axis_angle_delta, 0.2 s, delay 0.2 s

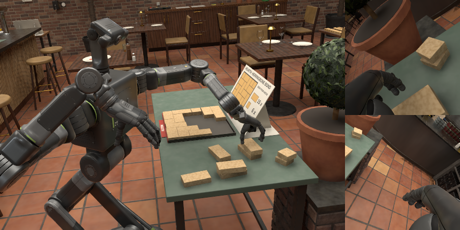R 332 -290 349, 0 0 -100, 94 35 0, 96, tips 15 -12 123, 21 106 124, 4 106 125, -13 107 122, -28 104 102. L 548 315 72, 0 0 -100, -80 -60 0, 74, tips 15 -3 124, 23 -91 125, 6 -91 125, -10 -40 66, -21 -39 60. Base. Camera 784 -969 783, -40 82 -41, 91 41 -7

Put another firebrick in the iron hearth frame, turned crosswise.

right position: 0.0 0.0 0.0
left position: -0.1 0.0 -2.6; rotation: 0.13 0.86 0.50 0.1; gripper: 3.8; thumb: 0.0 -1.6 0.0; index: 0.0 1.5 0.0; middle: 0.0 1.5 0.0; little: 0.0 0.0 0.0
base: 0.0 0.0 0.0
